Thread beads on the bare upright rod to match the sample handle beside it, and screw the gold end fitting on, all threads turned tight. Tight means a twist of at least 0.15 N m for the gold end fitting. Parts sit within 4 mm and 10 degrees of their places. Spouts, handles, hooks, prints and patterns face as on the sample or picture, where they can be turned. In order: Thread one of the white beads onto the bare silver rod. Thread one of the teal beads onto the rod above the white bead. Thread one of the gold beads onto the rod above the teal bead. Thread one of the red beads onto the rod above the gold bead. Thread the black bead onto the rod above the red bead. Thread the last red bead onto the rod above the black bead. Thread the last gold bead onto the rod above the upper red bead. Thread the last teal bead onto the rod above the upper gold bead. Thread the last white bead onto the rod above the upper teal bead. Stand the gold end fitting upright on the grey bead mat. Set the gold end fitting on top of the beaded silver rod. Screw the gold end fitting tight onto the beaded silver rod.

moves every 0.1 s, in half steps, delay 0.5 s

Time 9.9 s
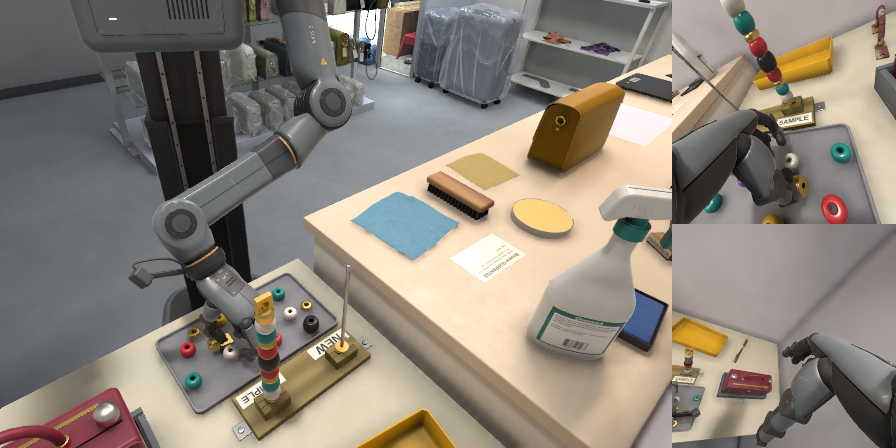C538 R419514340499600500524500403096t517487622i529606623m506607625r482607621e335505383 L466645354495599487408500538020t517479607i526428609m506456575r487460566e498579441

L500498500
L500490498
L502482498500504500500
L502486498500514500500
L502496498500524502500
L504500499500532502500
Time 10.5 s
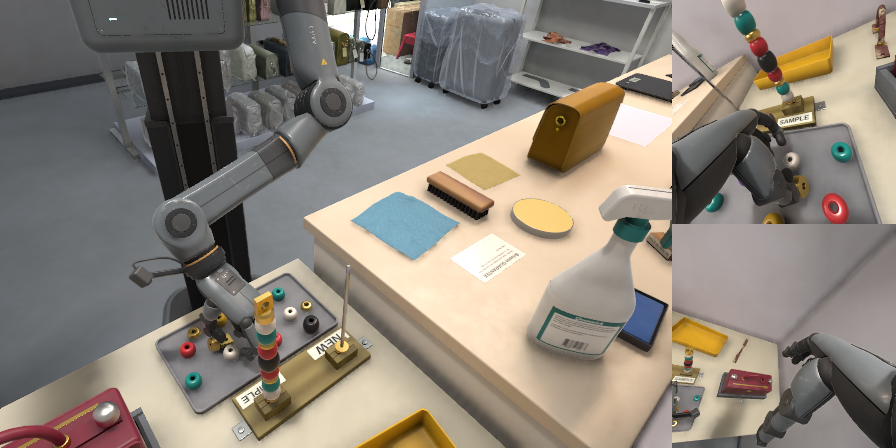C538 R419514340499600500524500403096t517487622i529606623m506607625r482607621e335505383 L466645354495599487408500538020t517479608i526428609m506456575r487460566e498579442

L502498498500536500500
L503498496500536500500
L503500496500536500500e540482505
L502500498500536502500
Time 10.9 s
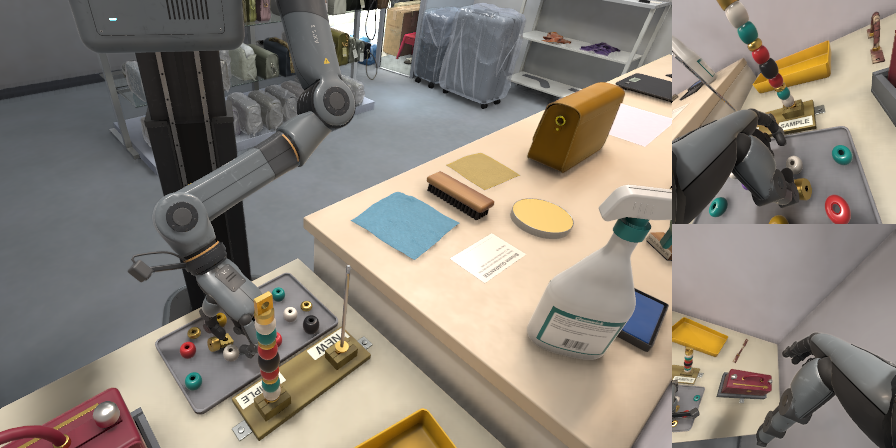C538 R419514340500600500524500403096t517487622i529606623m506607625r482607621e335505383 L467643353493599487412500547020t517479608i526428609m506456575r487460566e501578443

L503498496498536502500
L505500497498536502500
L505500497500536500500
L503500496500536500500
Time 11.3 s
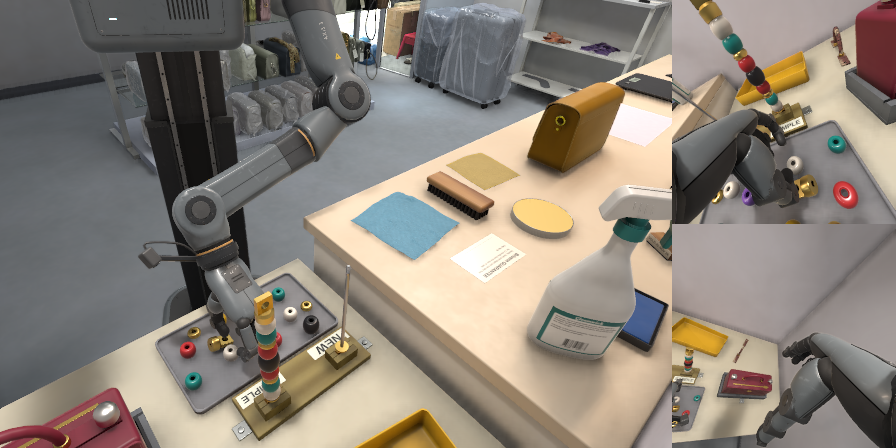C538 R419514340500600500524500403096t517487622i529606623m506607625r482607621e335505383 L467643353491599490428500569020t517479608i526428609m506456575r487460566e509575444

L503500496500536502500e529474495
L502500498500536502500
L503498496500536500500
L503500496500536500500
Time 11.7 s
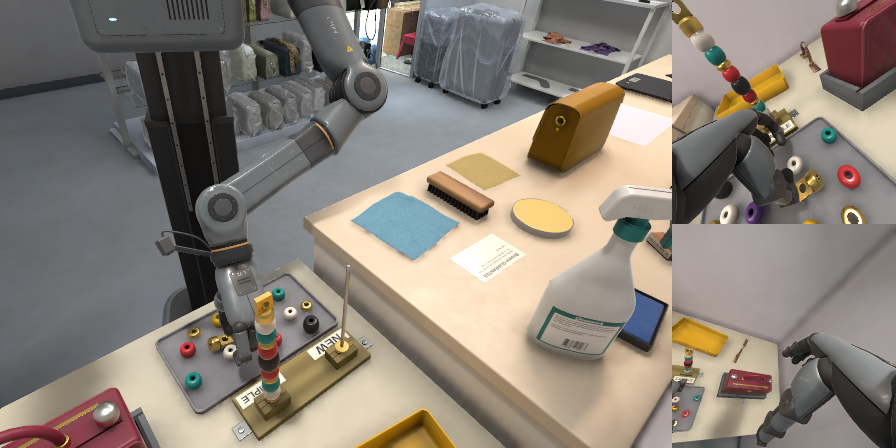C538 R419514340500600500524500403096t517487622i529606623m506607625r482607621e335505383 L468643352488599492447501585020t517479608i526428609m506456575r487460566e516571446

L503500496500536502500
L503500496500536502500
L503500496500536500500
L502500498500536500500
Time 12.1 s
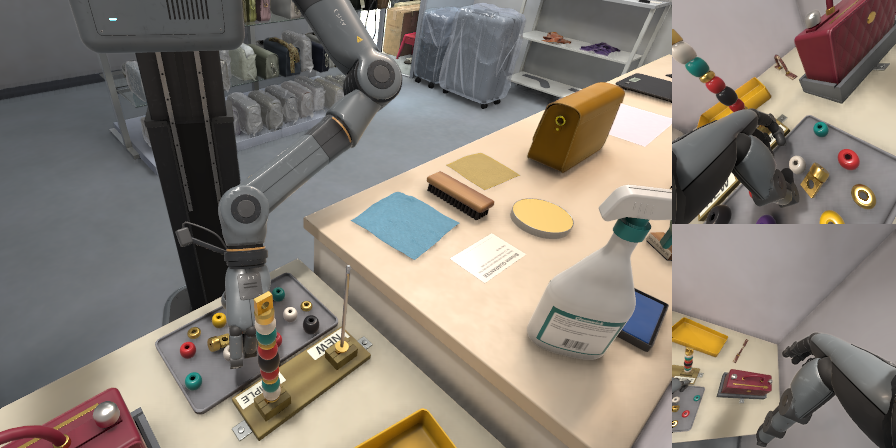C538 R419514340500600500524500403096t517487622i529606623m506607625r482607621e335505383 L468643352486599496472500596020t517479608i526428609m506456575r487460566e522566445

L501498496500536502500e513460472
L503498496500532500500
L503500496500526500500
L500500498500520500500
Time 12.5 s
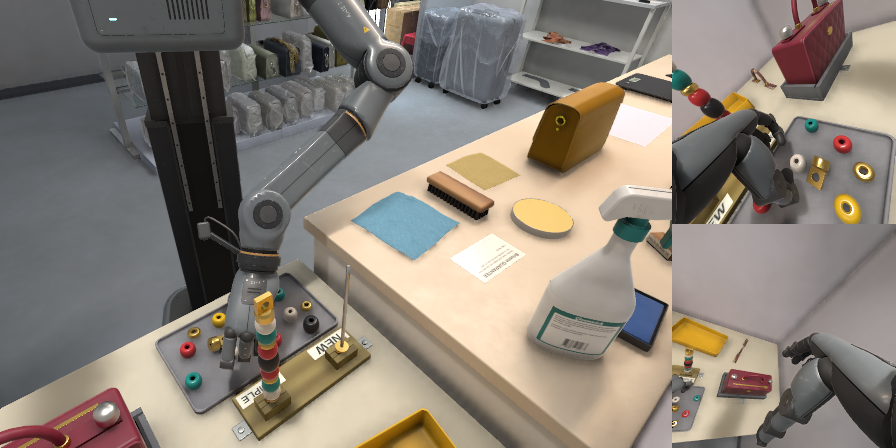C538 R419514340499600500524500403096t517487622i529606623m506607625r482607621e335505383 L469643351486599499499501600020t517479608i526428609m506456575r487460566e526560442

L500500500500514500500
hold
hold
hold
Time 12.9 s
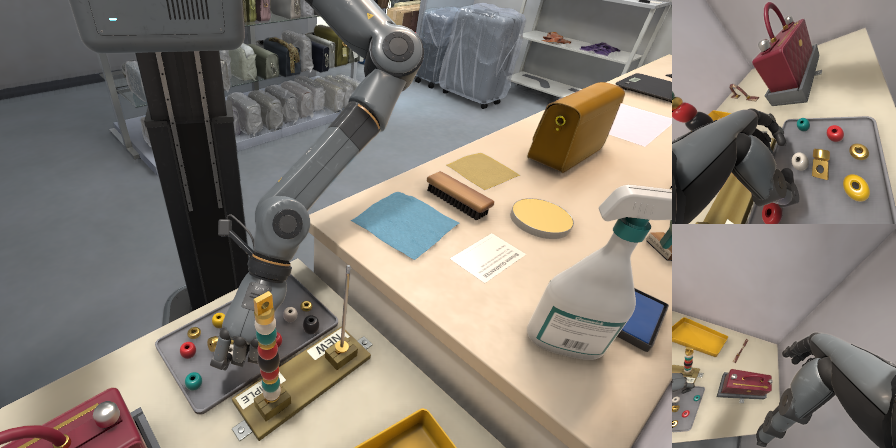C538 R419514340499600500524500403096t517487622i529606623m506607625r482607621e335505383 L469643350486599503527501596020t517479608i526428609m506456575r487460566e528552436

hold
hold
hold
L496504501
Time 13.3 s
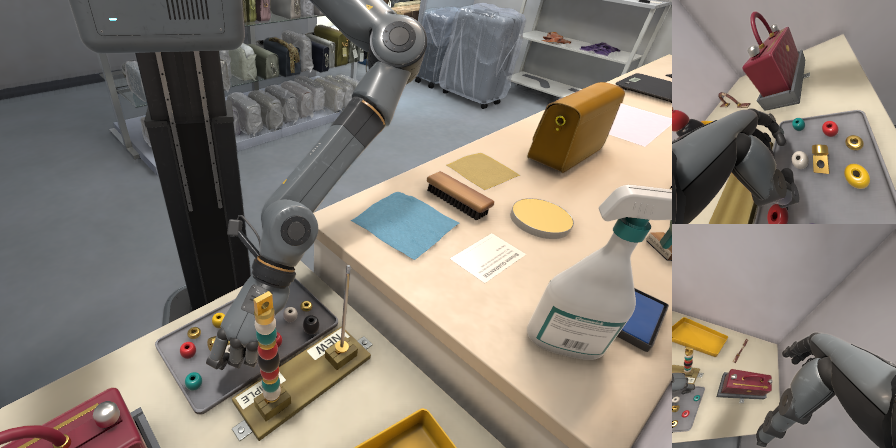C538 R419514340499600500524500403096t517487622i529606623m506607625r482607621e335505383 L469643350486599504533501594020t517479608i526428609m506456575r487460566e528550434

L494506501
L491506502500502500500
L491506502
L491508502
L492508500
L492508500502500500500
L496508501
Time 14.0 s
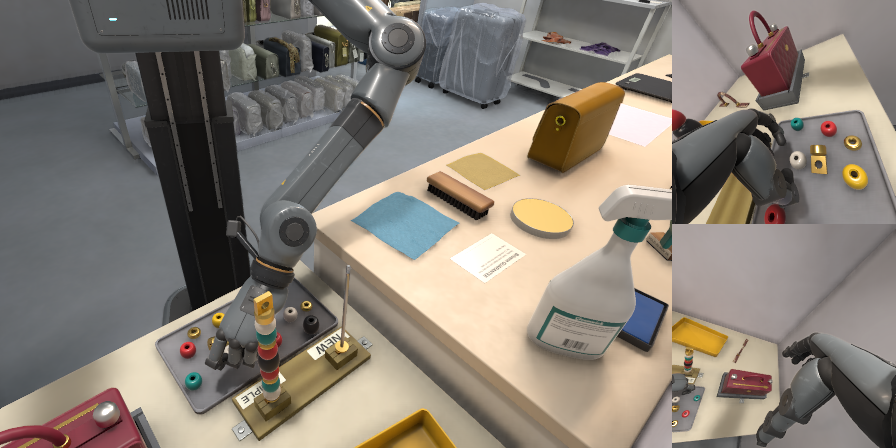C538 R419514340499600500524500403096t517487622i529606623m506607625r482607621e335505383 L468643350486599504533501594020t517479608i526428609m506456575r487460566e527551434

L498508502500500500500
L498508502
L498508500
L498510500
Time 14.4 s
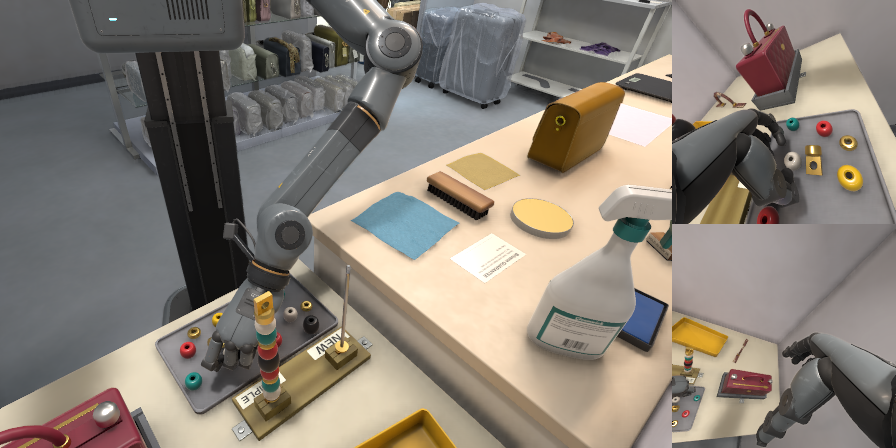C538 R419514340499600500524500403096t517487622i529606623m506607625r482607621e335505383 L466646351486599505534500594020t517479608i526428609m506456575r487460566e526552434

L500510500
L500510500
L500510502
L500510502
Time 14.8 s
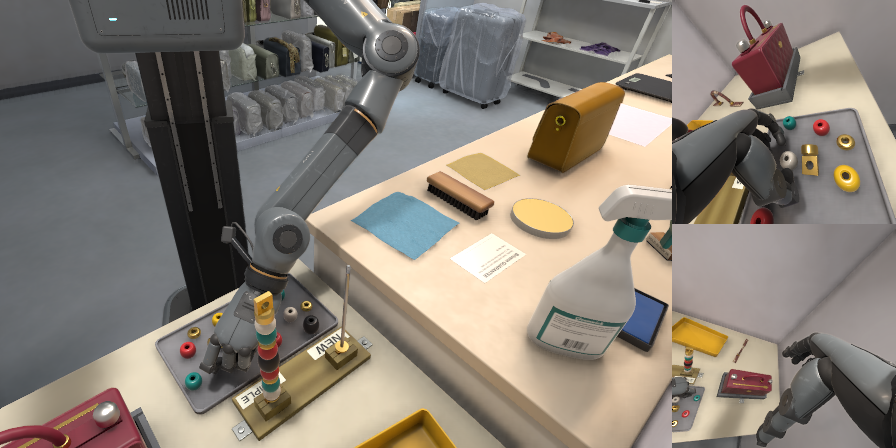C538 R419514340499600500524500403096t517487622i529606623m506607625r482607621e335505383 L466647351486599505534500594020t517479608i526428609m506456575r487460566e525554434

L500508500
L500508500
L500500500
hold
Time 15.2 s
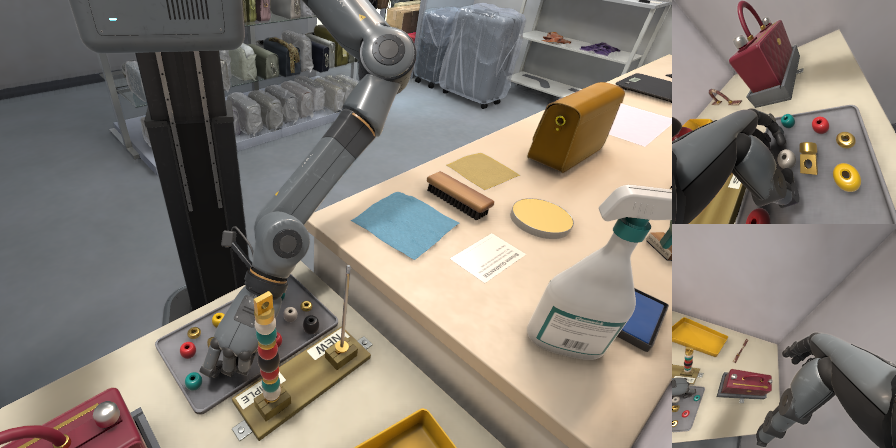C538 R419514340499600500524500403096t517487622i529606623m506607625r482607621e335505383 L465649351486599505534500594020t517479608i526428609m506456575r487460566e524555434

hold
hold
hold
hold
